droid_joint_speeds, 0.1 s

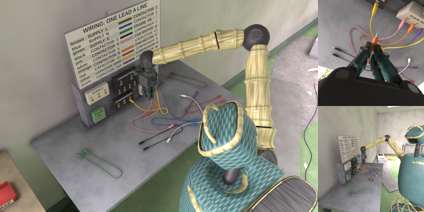R joints 141 31 45 106 -52 -68 40, 701 -126 172, 3 2 -100, 18 -98 -1, 10. Torso joints 458. Base. Camera -189 483 1193, 55 -42 -72, -61 -79 0

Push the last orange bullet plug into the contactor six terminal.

[-0.16, -0.11, 0.02, -0.30, -0.04, -0.04, 0.03, 1.00, -0.017, 0.000, 0.000, 0.00]
